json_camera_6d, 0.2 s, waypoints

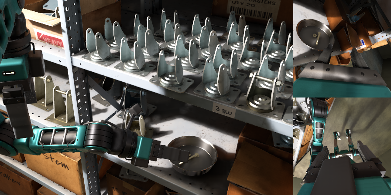R -217 28 571, -1 84 55, 23 53 -82, 94. L 79 145 806, 91 24 33, 35 -4 -94, 60. Camera 684, 1 -84 -55
{"right": {"position": [-0.217, 0.028, 0.571], "rotation": [0.974, -0.119, 0.193, 0.227, 0.533, -0.815], "gripper": 0.094}, "left": {"position": [0.079, 0.145, 0.806], "rotation": [0.214, -0.970, 0.120, 0.348, -0.039, -0.937], "gripper": 0.060}}

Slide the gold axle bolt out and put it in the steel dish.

{"done": true}
